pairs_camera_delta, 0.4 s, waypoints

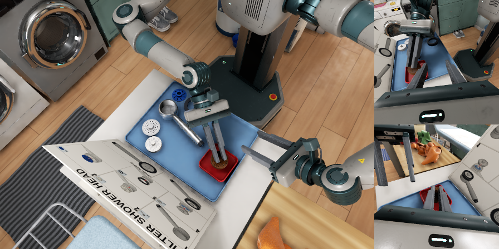R 101 100 762, 30 94 17, -94 31 -10, 12. L 201 54 747, -51 -30 80, 75 -61 25, 60. Base. Camera 806, -4 -43 -90

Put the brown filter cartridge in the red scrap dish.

R: position x=+0 y=+5 z=+10 grip=-12 | L: position x=+0 y=+0 z=+0 rotation rx=+0.1 ry=+0.2 rz=-0.3 | base forward=+0 left=+0 turn_left=+0.0
